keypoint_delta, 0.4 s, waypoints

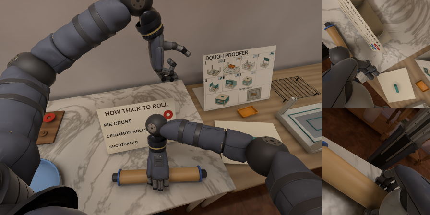R 5 628 185, -1 100 0, 8 0 -100, 43, tips 15 16 125, 21 74 125, 4 74 125, -12 75 122, -27 72 109. L 59 298 428, 85 50 16, 46 -86 24, 64, tips 15 -7 124, 23 -86 125, 6 -86 125, -10 -40 66, -21 -39 60. Base. Camera 659, 0 77 64, 100 0 0

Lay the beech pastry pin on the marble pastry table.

R500494500498501514501500487t500492499i500510500m500509500r500509500l500510500 L500500501498504498502497500t500500500i500500500m500499500r500500500l500500500 B500500500
